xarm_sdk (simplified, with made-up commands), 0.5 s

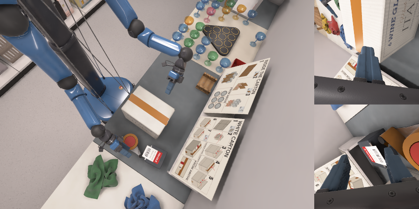R 571 -432 144, 84 -15 -53, -44 39 -81, 62. L 639 -36 318, -2 -74 -67, 32 63 -71, 0. Base. Camera 673 -402 1105, -7 32 -94, 90 42 7
right.set_servo_cartesian([570.7, -431.8, 143.8, -123.2, 15.3, -109.6])
right.set_gripper_position(564)
left.set_servo_cartesian([638.6, -35.6, 317.6, -133.5, 12.9, 166.5])
left.set_gripper_position(0)
base.move(0.0, 0.0, 0.0)

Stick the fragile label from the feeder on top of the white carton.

right.set_servo_cartesian([612.9, -391.6, 148.8, -122.6, 1.7, -93.2])
left.set_servo_cartesian([638.6, -35.8, 317.7, -133.5, 12.9, 166.5])
base.move(-0.1, -0.1, 0.0)
